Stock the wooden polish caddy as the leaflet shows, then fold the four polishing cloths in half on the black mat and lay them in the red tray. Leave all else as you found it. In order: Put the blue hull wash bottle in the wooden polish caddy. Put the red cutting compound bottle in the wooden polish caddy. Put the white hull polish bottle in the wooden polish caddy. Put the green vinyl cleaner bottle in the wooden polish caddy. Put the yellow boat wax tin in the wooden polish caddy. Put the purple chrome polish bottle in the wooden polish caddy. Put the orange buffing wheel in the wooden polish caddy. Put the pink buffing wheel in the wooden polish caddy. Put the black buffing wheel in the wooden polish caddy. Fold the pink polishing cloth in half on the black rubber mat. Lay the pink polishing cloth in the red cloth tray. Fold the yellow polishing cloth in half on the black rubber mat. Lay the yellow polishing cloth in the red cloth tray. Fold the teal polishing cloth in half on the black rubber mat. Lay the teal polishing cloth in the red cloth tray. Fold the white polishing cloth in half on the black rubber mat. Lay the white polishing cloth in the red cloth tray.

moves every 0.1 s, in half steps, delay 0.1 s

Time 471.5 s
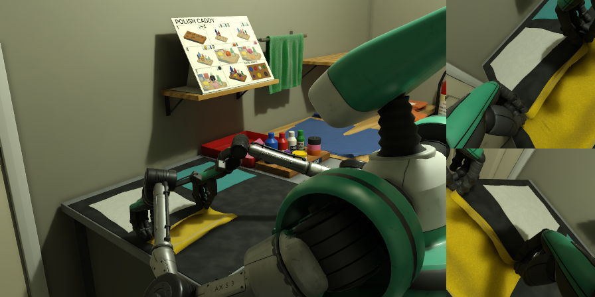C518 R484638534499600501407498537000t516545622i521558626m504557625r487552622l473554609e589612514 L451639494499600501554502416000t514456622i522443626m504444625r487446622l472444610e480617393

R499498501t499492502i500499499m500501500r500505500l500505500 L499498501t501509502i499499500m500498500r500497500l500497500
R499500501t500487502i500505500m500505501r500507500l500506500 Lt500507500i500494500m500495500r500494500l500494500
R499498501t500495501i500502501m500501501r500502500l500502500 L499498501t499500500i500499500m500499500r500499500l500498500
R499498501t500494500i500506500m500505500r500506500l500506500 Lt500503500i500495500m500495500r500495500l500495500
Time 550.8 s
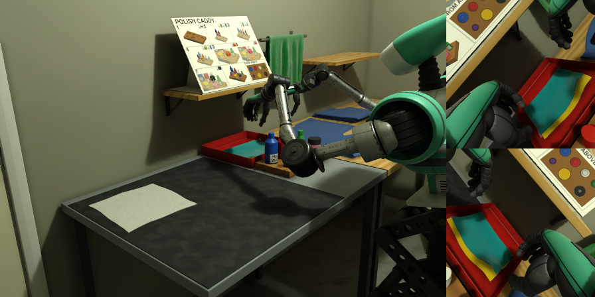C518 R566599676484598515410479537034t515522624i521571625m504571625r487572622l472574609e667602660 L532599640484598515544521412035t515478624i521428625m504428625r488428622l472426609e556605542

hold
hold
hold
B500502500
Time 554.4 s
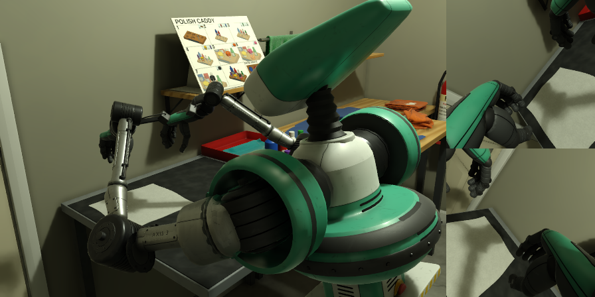C518 R459598557485598515409481537034t515522624i521571625m504571625r487572622l472574609e560601541 L425598520485598515544520412035t515478624i521428625m504428625r488428622l472426609e449604423

hold
hold
hold
hold
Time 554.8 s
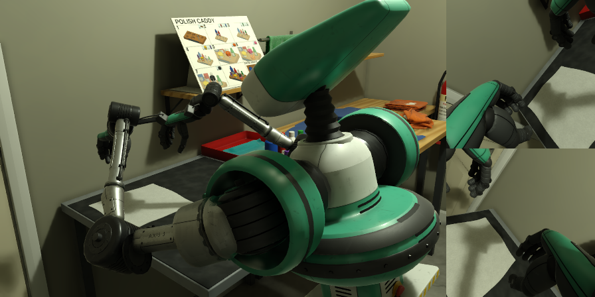C518 R459598557485598514409480537034t515522624i521571625m504571625r487572622l472574609e560601541 L425598520485598515544520412035t515478624i521428625m504428625r488428622l472426609e449604423

hold
R501510499499502499500 L500510497499500499500
R504524499497502497500 L501524499497500497500
R507546496495504494500 L503546497495502494500
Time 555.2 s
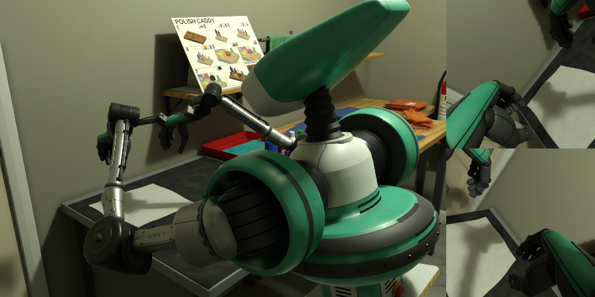C518 R459600556486598514410481538034t515522624i521571625m504571625r487572622l472574609e560602541 L425600520486598514544519412035t515478624i521428625m504428625r488428622l472426609e449605423

R509562495492506491500 L502562496492502491500
R510574493488508490500 L500574494489502488500
R510580493488508490500 L503578494489502488500
R512582492489508488500 L504580493488502490500
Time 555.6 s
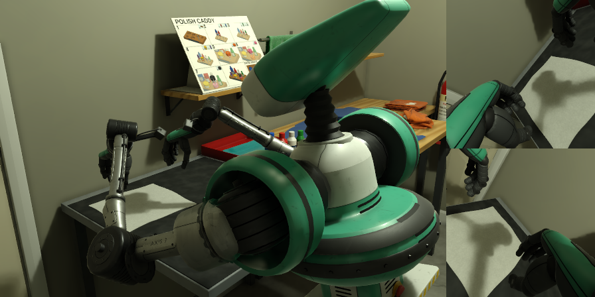C518 R462616555493600506411491544034t515522624i521571625m504571625r487572622l472574609e563608539 L426616519494600507543509410035t515478624i521428625m504428625r488428622l472426609e451611420

R513576491490506490500 L506576492489502491500
R516566488493504493500 L507566488493500493500
R519556488496502496500 L509556483496500496500
R519544488 L510544482
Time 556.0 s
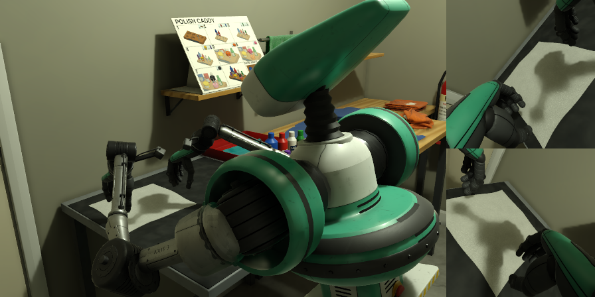C518 R465629553499600501412498547034t515522624i521571625m504571625r487572622l472574609e565613537 L427629516499600501543501410035t515478624i521428625m504428625r488428622l472426609e452615418

R517534489 L510534482
R512526492 L507524488
R504518496 L503518494
R501516499 L501514499
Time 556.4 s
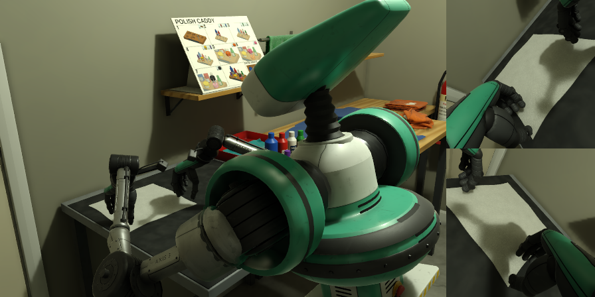C518 R468636551499600501412499547034t515522624i521571625m504571625r487572622l472574609e569617536 L429636513499600501543501410035t515478624i521428625m504428625r488428622l472426609e454619414

R500514500 L500514500
R500512500 L500512500
R500510500 L503512500
R500510500 L503510500
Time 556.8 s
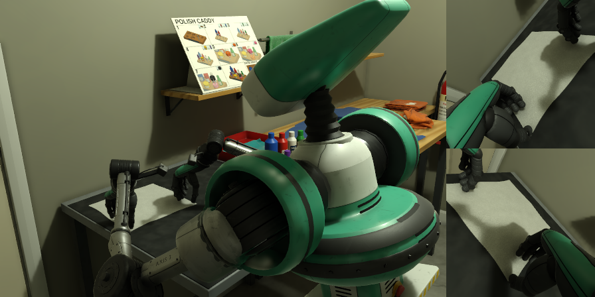C518 R468640551499600501412499547034t515522624i521571625m504571625r487572622l472574609e570618536 L429640513499600501543501410035t515478624i521428625m504428625r488428622l472426609e454620413

R500510500500502500500 L500510500
R501508499 L500506500
R501506499 L500504500
hold
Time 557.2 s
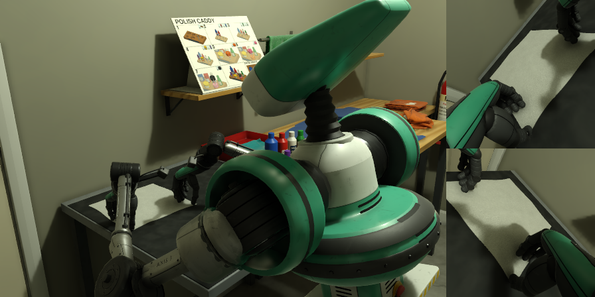C518 R468641551499600501412499548033t515523624i521571625m504571625r487572622l472574609e571619535 L429641513499600501543501410034t515477624i521428625m504428625r488428622l472426609e455621413

hold
Rt500502500i500499500r500496500l500495500 Lt500499500i500501500r500504500l500504500
Rt501506499i500497500m500498500r500495500l500494500 Lt501494499i500503499m500502499r500505500l500505500
Rt501508498i500496499 Lt501489498i500506499m500503499
Rt501508499r500497500 Lt501487498
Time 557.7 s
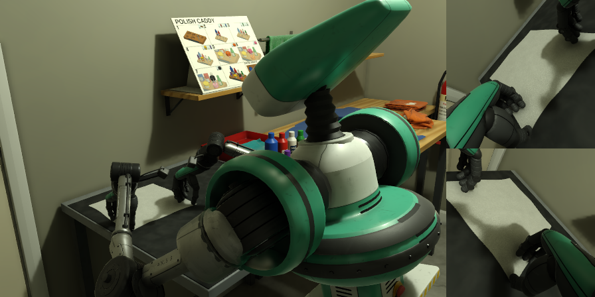C518 R468641551500600501412499548031t515524624i521570625m504571625r487568622l472569609e571619535 L429641513499600500543501410032t515476624i521430625m504429625r488432622l472430609e455621413

Rt501509498i500497499m501497499l501498500 Lt502484496i500507499m500504500r500502500l500501500
R500504500i500498500 Lt501489497r500502500l500502500
Rt500506499i500497500m500497500r500498500 L500502500t500495499m500504500r500503500l500503500
Rm500497500l500499500 Lt499501501i500501500r500503500l500504500
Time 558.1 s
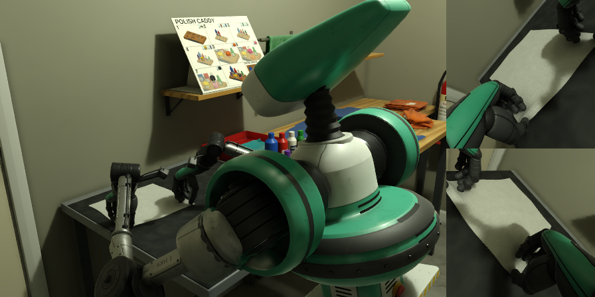C518 R468641551499600501412499548020t516533622i521566624m504570624r487566622l473567609e571619535 L429641513499600501543501410011t516461620i521438624m504432624r488434622l472432609e455621413

R500504497t500505499i500497499m500496499l500499500 Lt499504502i500499501r500503500
Rt500505499i500496499m500495499r500498500l500498500 Lt500504502r500503500l500503500
Rt500502500i500498500m500496500l500498500 L501502501t500504502
Rt500501500i500498500m500496500 Lt500504501m500502500r500502500
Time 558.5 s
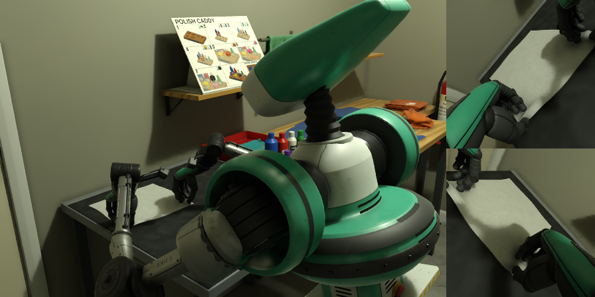C518 R468641551499600501412498548012t516539621i521562624m504568624r487563622l473566609e571619535 L429641514499600501543501410015t516465623i521437624m504433624r488438622l472436609e455621413

Rm500496500r500498500l500498500 Lt500503501i500498501r500499500l500499500
Rm500495500 L501504499t499505501m500501501r500496500l500496500
R500504497 Lt500501501m500499501r500500499l501500500
Rt500501500i500499500r500499500l500499500 L501504499t500495499i500501500m500501500r500502500l500502500
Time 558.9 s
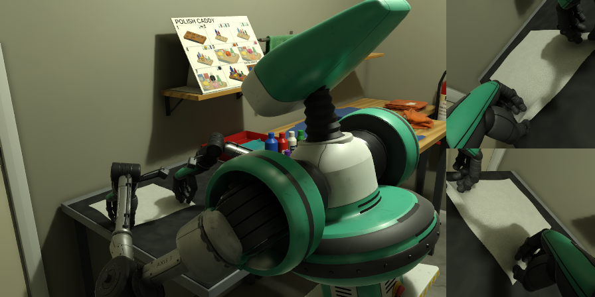C518 R467641551499600501412498548011t516539621i521561624m504568625r487562622l473564609e571619535 L429641514499600501543501410017t516467623i521437625m504434625r488437622l472435609e455621413

Rt499491503i500503502m501500500r500503500l500503500 Lt501490498i500504499m501502500
Rt499494502i500503501m501499500r500500499l500499500 Ll500502500
Rt500501500i500499500m501497499r500499500 L503504500t501492497i500505498m501504499r500501500
R500506497t500496501i500499500m500496500r500501500l500501500 Lt500495498m500504499r500502500l500501500
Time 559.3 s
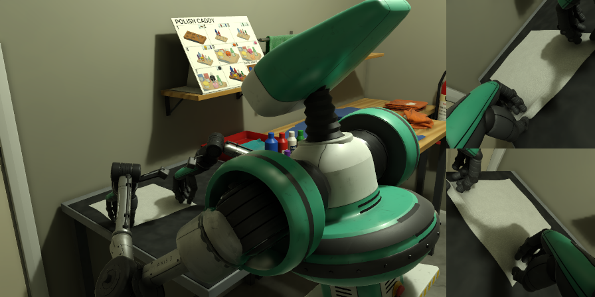C518 R467641551499600501412498548014t515535623i521563625m504567625r487562621l472564609e570619535 L429641514499600501543502410008t516459622i521440624m504434625r488439622l472438609e455621413

Rt500501500m500499500r500499500l500499500 L503504500t500498499i500503499l500501500
Rt501508498i500496499m500498499 Li500501500m500502500
Rt501512496i500494498m500497499r500498500 Lt500501500m500501500
Rt501511497 Lt500501501
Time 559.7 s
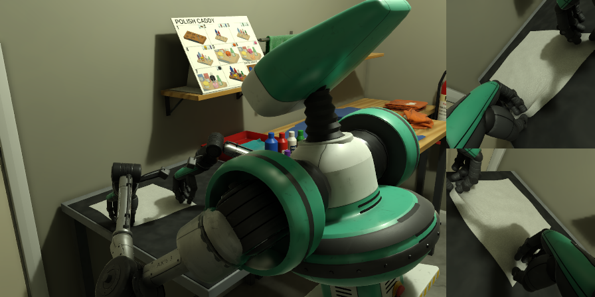C518 R467641551499600501412499548010t515538622i521561624m504566625r487561621l472562609e570619535 L429641514499600501543501410004t516457621i521441624m504436624r488441622l472439609e455621413

Rt501513495i500492498m500495499r500499500l500499500 Lt501494498i499504499m500503499
Rt502514494i499491497m501493498r500499500 Lt502485493i499509497m500505498
R500504497t502514493r500498500l500499500 L503504500t502483492i499510496m500506498l500501500
R500504497i499491497m500494499l500498500
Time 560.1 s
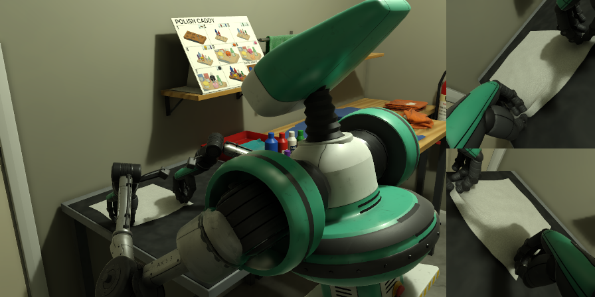C518 R467641550499600501412499548000t515549619i521557624m504562624r487560621l472561609e570619535 L430641514499600501543501410000t516455620i521441624m504440623r488441622l472439609e455621413

Rm500495499r500498500 Lr500501500
Rt503510496i500490497l500498500 Li500511496m500502500l500501500
Rt500486506i501502501m500502502r500498500l500498500 Lt502486493
Rt500490506i501499501m500500502r500495500l500495500 Li500512496r500501500l500501500
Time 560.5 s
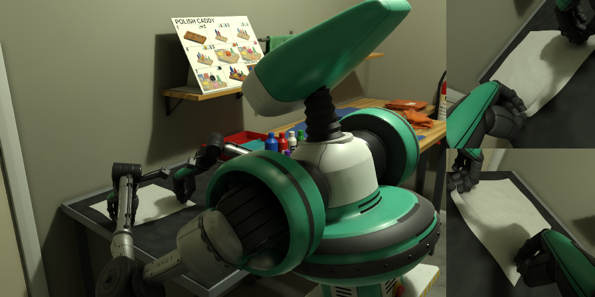C518 R467641550499600501412499548000t515549619i521557624m504558623r487557622l472559609e570619535 L430641514499600501543501410000t516454620i521441624m504443622r488442622l472440609e455621413

Rt500492505m500499502l500495500 Lt502485493l500501500
Rt500499502i500498501m500497501r500495500l500495500 Lr500501500
R500506497t500501502i500497501m500496501r500495500l500495500
R500506497t501502501i500496500m500495500r500495500l501495500 Li499513496m500502500r500501500l500501500
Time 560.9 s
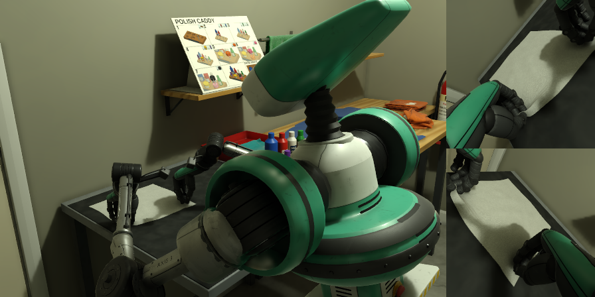C518 R467641550499600501412498548000t514543624i521555626m504557626r487551622l472553609e570619535 L430641514499600501543501410000t516453620i521441624m504443623r488443622l472441609e455621413

R500506497t501504501i500494500m500494500r500496500
R500504497t501492499i500503499m500501499r500507500l500508500 Lt502485493
R501500499t501490499i500507500m500504499r500511501l500509500 Lt502484492i500514495m500502499r500501500l500501500
R500498500t502489499i500505499r500507500
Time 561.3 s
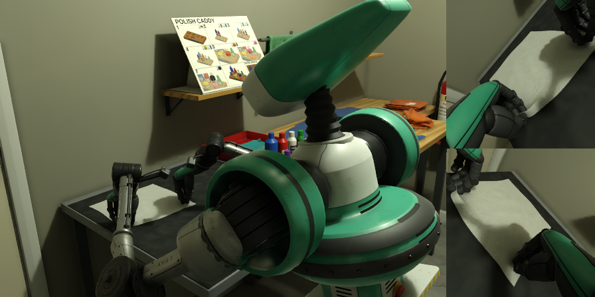C518 R467641550499600501412499548000t514541624i521556625m504555625r487554622l472556609e570619535 L430641514499600501543501410000t516454621i521441624m504444623r488444622l472442609e455621413

R500494500t501489499i500504500m500504500r500505500l500506500e500492506 Lt502483492r500501500
R500492500t501492500i500503500m500505501r500505499l500506500
R500492500t500497500
Rt500498501i500505500m500505500r500506500l500506500 Lm501502500l500501500
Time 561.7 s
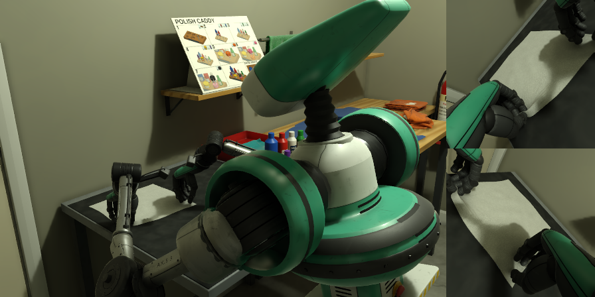C518 R467640550500600501412499548016t516530624i521561625m504561625r487561621l472563609e570618536 L430641514499600501543501410000t517453621i521441624m504444623r488445622l472443609e455621413

R500496500l500504500
Rt499497501i500506500m500505500r500505500l500505500 Lr500501500
R500498503m500504500r500504500 Lm500502499
Rt500496500i500505500m500505500r500505500l500505500
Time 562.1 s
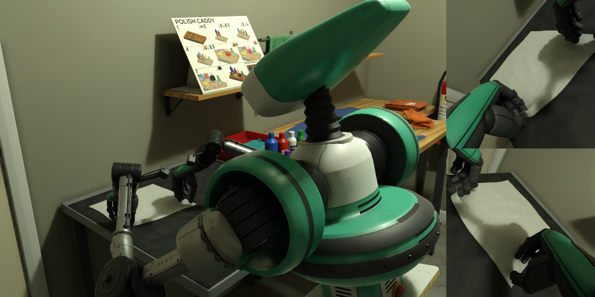C518 R467639550500600501412499548024t515527625i521567625m504566625r487567621l472569609e570617536 L429641514499600501543501410000t517453621i522441624m505444623r488445622l472443609e455621413

Rt500496500m500504500r500504500
R500498500500498500500t500496500i500503500m500504500r500503500l500504500
Rt500495500i500504500m500504500r500504500l500504500
R500500503i500504500m500504500r500504500l500504500
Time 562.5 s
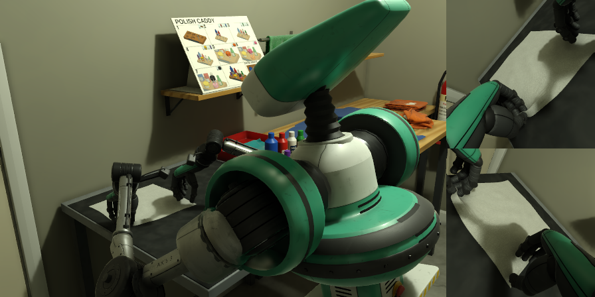C518 R467639550499600501412499547033t515523625i521571625m504571625r487571622l472574609e570617536 L429641514499600501543501410000t517453621i522441624m504444623r488446622l472444609e455621413

Rt500495500i500504500m500504500r500504500l500504500
Rt500497500
hold
hold
hold
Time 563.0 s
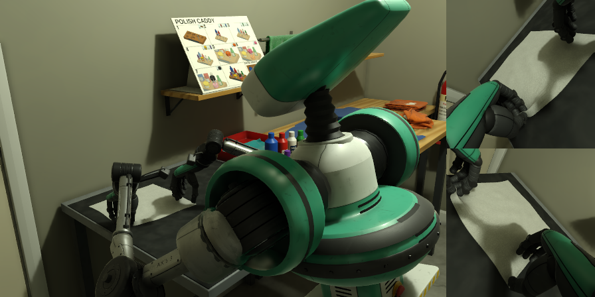C518 R467639551499600501412499547041t515519625i521575625m504575625r487575622l472577609e570617536 L429641514499600501543501410000t517453621i522441624m504444623r488446622l472444609e455621413

R500502500
R500504500
R500506500
R500508500
R500508500
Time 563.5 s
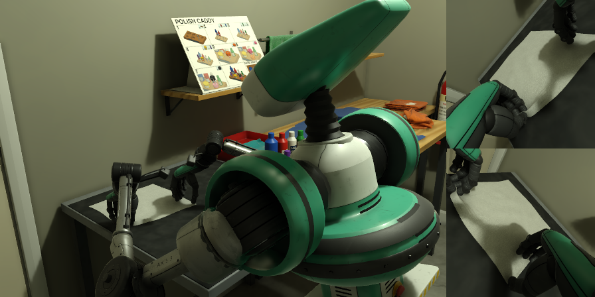C518 R467640551499600501412499547041t515519625i521575625m504575625r487575622l472577609e570618536 L429641514499600501543501410000t517453621i522441624m504444623r488446622l472444609e455621413

R500508500
R500506500
R501508501
R501510501
R500512500
R500512500
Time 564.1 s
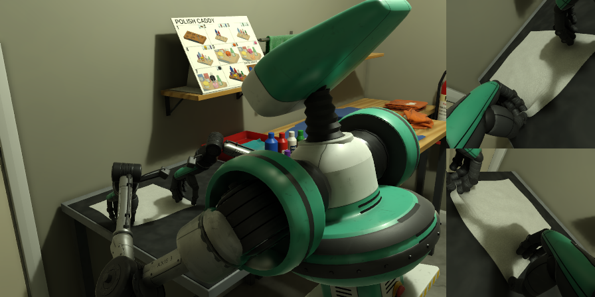C518 R467641551500600501412499547042t515518624i521575625m504575625r487575622l472577609e570618536 L430641514499600501543502410000t517453621i522441624m504444623r488446622l472444609e455621413

hold
Rt501500500
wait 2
Rt501503500i500499500r500496500l500496500
Rt501507500i500496500m500498500r500494500l500494500
Rt501511498i499494499
Rm500497499
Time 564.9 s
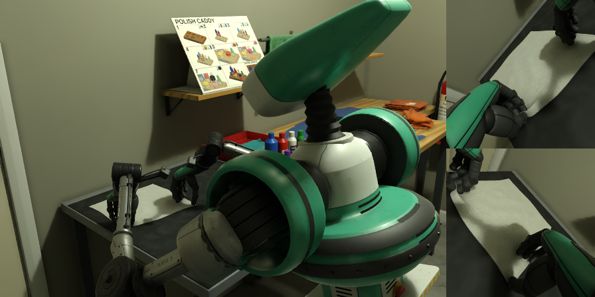C518 R467641551500600501412499547040t515519624i521573625m504575625r487571622l472573609e570618536 L430641514499600501543502410000t517453621i522441624m504444623r488446622l472444609e455621413

Rt501514498i500495499m500496499r500498500l500498500
Rt501511499i500498500
Rt502516497i500495499m500495499
Rm500496500r500498500l500498500
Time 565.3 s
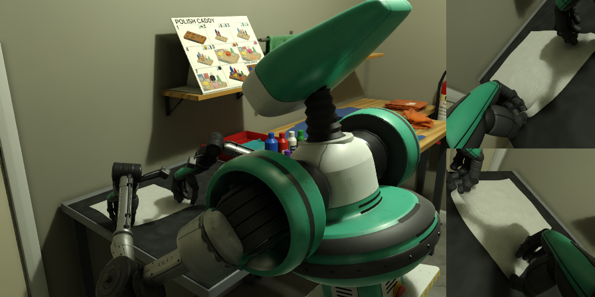C518 R467641550500600501412499547031t515523624i521567624m504571624r487568622l472571609e570618536 L430641514499600501543502410000t517453621i522441624m504444623r488446622l472444609e455621413

Rt502515497i500496499m500496500r500497500l500497500
R499510501t501509498i500498500
Rt500501501r500497500l501497500
Rt499496502i500501501m500499501r500497500l501497500
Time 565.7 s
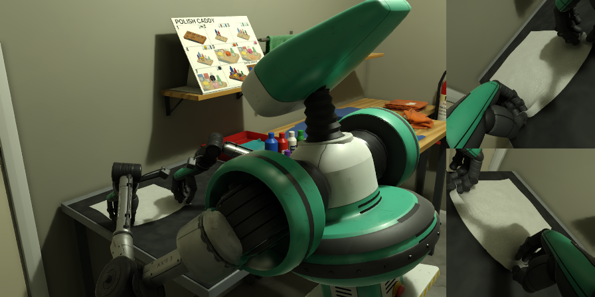C518 R467641551499600501412499547012t516538621i521563623m504567624r487566622l472568609e570618536 L430641514499600501543501410000t517453621i522441624m504444623r488446622l472444609e455621413

Rt499495502r500497500l500497500
Rt499494502i500502501
Rt499493502i500503501m500500501r500501500l500501500
Rt499492502r500503500l500503500
Rt499491502i500504501r500504500l500504500
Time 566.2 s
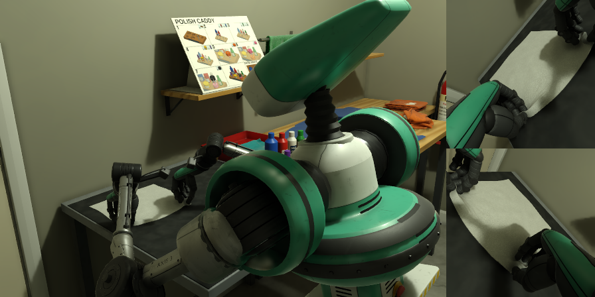C518 R467641551499600502412498547014t516536623i521563624m504567624r487563622l472565609e570618536 L430641514499600501543501410000t517453621i522441624m504444623r488446622l472444609e455621413

Rt499493502i500502501m500499501r500502500l500502500
R501512499t499498501m500500501r500497500l500497500
Rt500503500i500498500m500499500
R501512499497500497500r500496500l500496500
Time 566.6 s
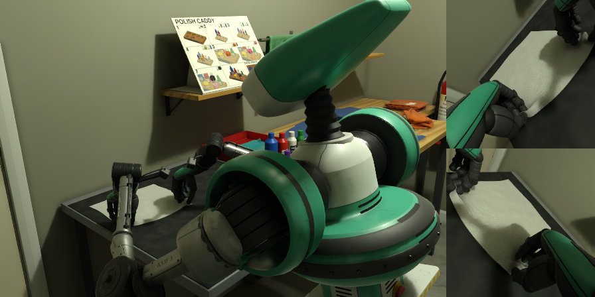C518 R467641551499600502412498547016t516534623i520564625m504567625r487564622l472566609e570618536 L430641514499600501543501410000t517453621i522441624m504444623r488446622l472444609e455621413

Rt500504499i500497499
Rt500506498i500495499m500497499
Rt500509497
Rt501514495i500493498m500495499
